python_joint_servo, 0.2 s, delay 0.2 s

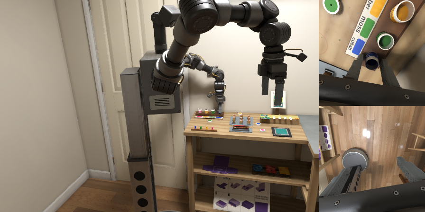R joints -20 137 25 104 -74 41 129, 440 -456 1334, 0 0 -100, 0 -100 0, 110. L joints 74 65 -107 73 -58 2 -81, 446 598 900, 0 0 -100, 1 100 0, 39. Torso joints 883. Base. Camera 117 -1307 1611, -7 94 -32, 100 5 -8
right.servo_j([-0.345, 2.394, 0.440, 1.824, -1.295, 0.719, 2.259])
right.gripper.move(0.110)
left.servo_j([1.292, 1.139, -1.867, 1.276, -1.011, 0.038, -1.416])
left.gripper.move(0.039)
torso.move(0.883)
base.move(0.000, 0.000, 0.000)

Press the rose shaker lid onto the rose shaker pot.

right.servo_j([-0.348, 2.394, 0.439, 1.820, -1.294, 0.720, 2.256])
left.servo_j([1.344, 1.120, -1.816, 1.344, -1.102, -0.001, -1.240])
left.gripper.move(0.053)
